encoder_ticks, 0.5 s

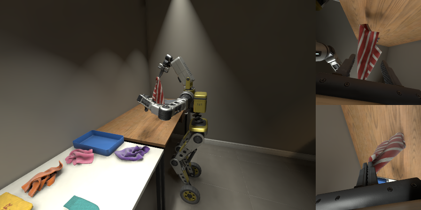R joints 144 28 -83 92 -67 107 -21, 369 -99 1310, 50 0 -86, -86 1 -50, 2. L joints 88 78 -80 114 -27 61 -67, 369 164 1093, -1 -93 -38, 100 -1 0, 66. Torso joints 377. Base. Camera -100 1272 1430, 33 -90 -29, -94 -33 -3
3691,2371,1098,3093,1282,3261,1806,2,3051,2939,1139,3349,1737,2744,1284,66,377,0,0,2048

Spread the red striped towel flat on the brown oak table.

3691,2371,1098,3092,1283,3262,1806,2,3051,2939,1139,3349,1737,2744,1284,66,377,0,0,2048
